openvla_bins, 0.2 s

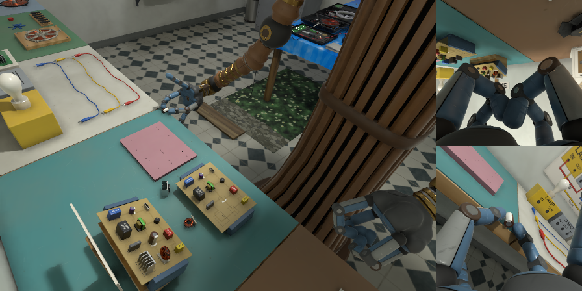R -207 -154 1046, -67 49 -55, -74 -51 45, 23, tips 0 -21 179, 145 0 159, 0 22 179, -146 0 157. L 248 216 534, -79 54 29, 56 83 -2, 0, tips 0 7 97, 5 -5 107, 0 -13 126, -9 4 119. Base. Camera 652, 6 -71 -70

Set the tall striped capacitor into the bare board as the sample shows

128 128 128 128 128 128 18 128 131 128 128 128 128 128 125 127 128 128 128 128 128 128 128 128 128 1 128 128 128 129 127 130 128 131 128 126 128 130 128 128 128
